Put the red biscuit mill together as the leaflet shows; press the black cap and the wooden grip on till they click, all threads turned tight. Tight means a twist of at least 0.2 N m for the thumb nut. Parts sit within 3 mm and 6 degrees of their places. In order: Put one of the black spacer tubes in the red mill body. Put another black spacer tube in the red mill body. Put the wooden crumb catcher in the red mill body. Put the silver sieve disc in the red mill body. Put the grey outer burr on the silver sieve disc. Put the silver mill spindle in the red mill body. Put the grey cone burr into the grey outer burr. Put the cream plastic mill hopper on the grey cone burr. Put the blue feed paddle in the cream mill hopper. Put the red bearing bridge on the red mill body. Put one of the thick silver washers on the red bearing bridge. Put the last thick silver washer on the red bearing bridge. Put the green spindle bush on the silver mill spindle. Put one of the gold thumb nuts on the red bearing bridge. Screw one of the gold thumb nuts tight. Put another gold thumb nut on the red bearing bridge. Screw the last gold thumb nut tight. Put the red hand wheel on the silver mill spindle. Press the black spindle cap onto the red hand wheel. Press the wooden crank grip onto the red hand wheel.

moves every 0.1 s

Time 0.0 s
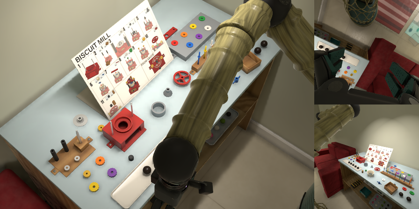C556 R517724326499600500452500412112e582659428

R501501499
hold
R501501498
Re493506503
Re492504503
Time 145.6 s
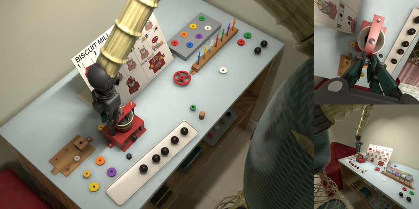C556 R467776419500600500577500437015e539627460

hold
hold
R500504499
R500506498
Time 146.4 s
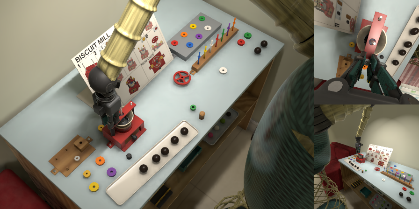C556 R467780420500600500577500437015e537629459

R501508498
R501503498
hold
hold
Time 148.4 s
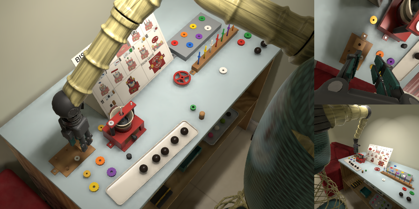C556 R441790404501600500589499454038e522651448

R477529485501494501500
R487525490
R496516495
R500507499
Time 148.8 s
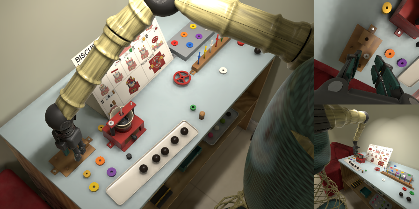C556 R434801399501600501591500459038e517662442

hold
hold
hold
R501511498500500501497e498526505
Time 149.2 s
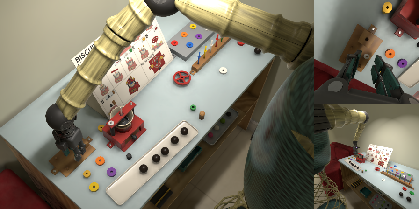C556 R434801399500600501591500459038e517662442

R501522498
R501527498
R500524499500500500500
R501515498
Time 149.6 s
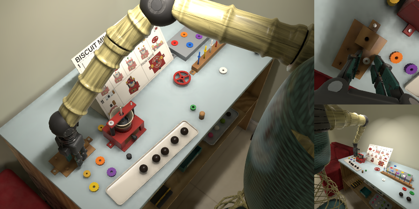C556 R434811399500600500591500459035e515670441

hold
hold
R501500499
hold
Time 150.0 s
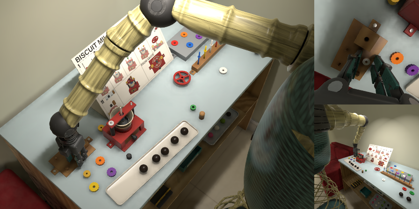C556 R434812399500600500591500459035e515671441

R500500499500500500465
R501500499
R501500499
hold
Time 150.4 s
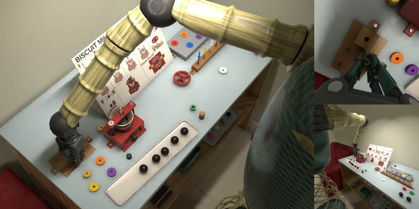C556 R434812399500600500591500459015e515671441

hold
hold
R501493499
R501479499
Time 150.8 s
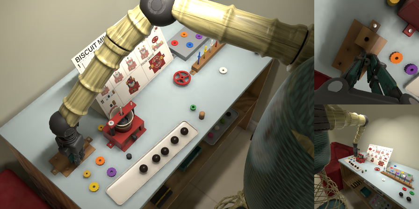C556 R434810399500600500591500459014e515670441

R504466501500501500500e506490511
R510459506500504500500e509482515
R518458513500508500500e513477520
R526460520500511500500
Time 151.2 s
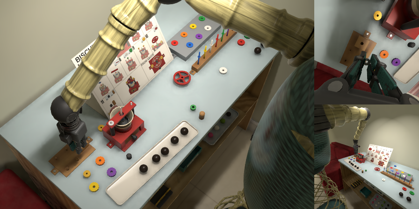C556 R438795403499600500588501453014e520655446

R531464523500513499500
R533465525500515499500
R534466526500516499500e524475526
R535468527500516499500
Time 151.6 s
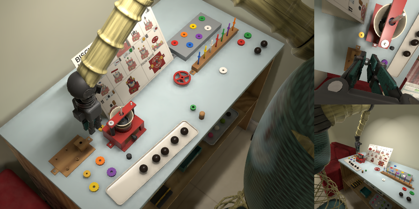C556 R452780414499600500576501436014e531636455

R537472529500516499500
R539476530500517499500
R539483530500518499500e526486524
R539490530500517499500e523492523
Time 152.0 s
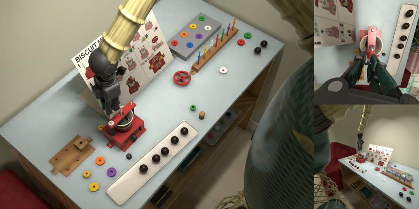C556 R468769427499600500558500418014e545620461

R536497528500516499500e518497520
R529501523501514499500e512502517
R523505518501511499500e506507514
R518509513501508500500
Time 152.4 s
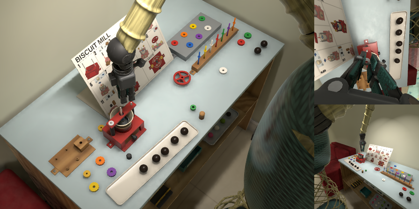C556 R482769439500600500538500408014e552614465

R513515508500505500500
R507521503
R502518500
R500509499501500500500
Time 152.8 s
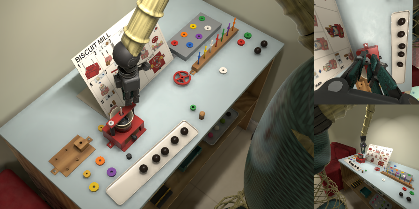C556 R484776441500600500536500407014e550617465

hold
hold
hold
R500504498
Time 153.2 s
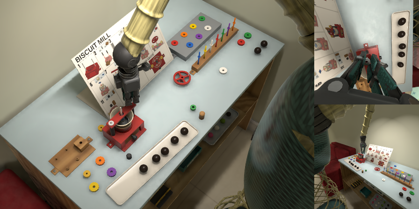C556 R485776441500600500536500407014e550617464

R500507497
R500508497
R501508498
R501510499
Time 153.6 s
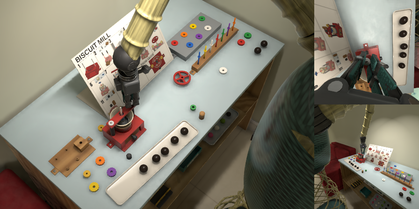C556 R484779440500600500536500407014e548618464

R501511499
R500508498e495521513
R500503498e497518512
hold
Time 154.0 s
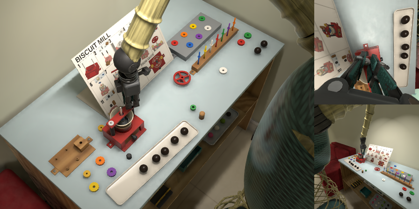C556 R485782440500600500536500407014e546620464

hold
R500502498500500500513
hold
hold
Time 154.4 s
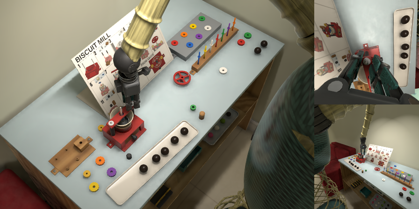C556 R484782440500600500536500407028e547620464

hold
R500501498
R500493498
R501483498
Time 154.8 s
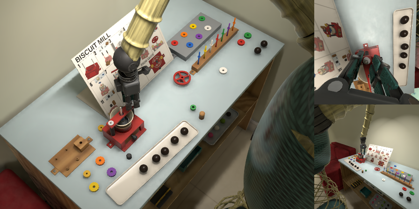C556 R484780440500600500536500407028e547620465

R505478499501498500500
R510480501500495500504
R515491503500489500500
R520502504500484500504
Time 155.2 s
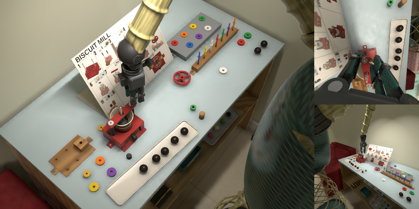C556 R489774442500600500546500411035e554614467

R523509505500482500500e508519525
R524510505500481500503e508520526
R525511505501481500500e507519524
R526512504501482500503e506519522
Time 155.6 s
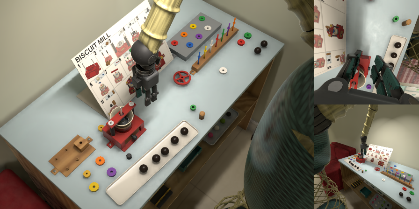C556 R500778445500600500569500428041e558616473

R526513505500482500500e506519521
R525513505500481500503e506519520
R525512505501481500500e506519520
R525512505501482500503
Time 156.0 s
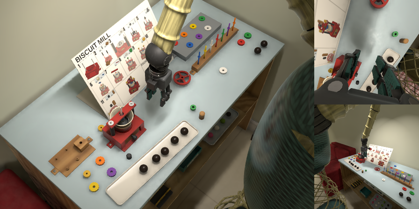C556 R509782447500600500585500447045e561617477

R526512505500482500500
R526513505500482500503
R526513504501482500500
R525513505501481500500e505518517
